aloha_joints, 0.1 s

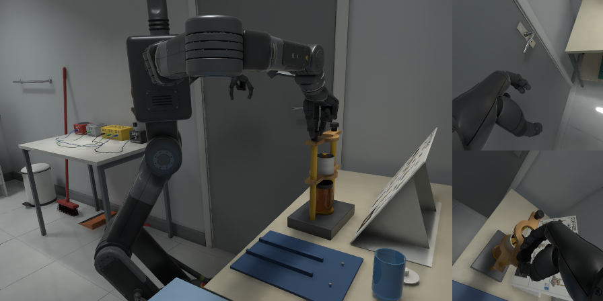R joints 104 77 -107 120 92 -48 -1, 401 -264 307, 0 0 -100, 72 69 0, 20, tips 14 28 124, 24 63 126, 6 63 125, -10 40 63, -21 40 56. L joints -20 63 44 132 66 -89 26, 324 427 344, 0 0 -100, -100 -10 0, 70, tips 15 -4 124, 24 -89 126, 6 -90 126, -10 -40 66, -22 -39 59. Torso joints 380. Base. Camera 41 -1089 503, 12 96 -27, 99 -14 -5
[-0.353, 1.105, 0.775, 2.298, 1.151, -1.556, 0.449, 0.73, 0.015, -0.004, 0.124, 0.024, -0.089, 0.126, 0.006, -0.090, 0.126, -0.010, -0.040, 0.066, -0.022, -0.039, 0.059, 1.815, 1.341, -1.875, 2.095, 1.601, -0.842, -0.020, 0.21, 0.014, 0.028, 0.124, 0.024, 0.063, 0.126, 0.006, 0.063, 0.125, -0.010, 0.040, 0.063, -0.021, 0.040, 0.056, 0.380, 0.000, 0.000, 0.000]

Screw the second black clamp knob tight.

[-0.352, 1.105, 0.776, 2.298, 1.152, -1.557, 0.449, 0.73, 0.015, -0.004, 0.124, 0.024, -0.089, 0.126, 0.006, -0.090, 0.126, -0.010, -0.040, 0.065, -0.021, -0.039, 0.059, 1.881, 1.331, -1.945, 2.228, 1.212, -0.921, 0.651, 0.05, 0.017, 0.042, 0.121, 0.023, 0.054, 0.123, 0.006, 0.056, 0.122, -0.010, 0.040, 0.060, -0.021, 0.040, 0.055, 0.379, 0.000, 0.000, 0.000]
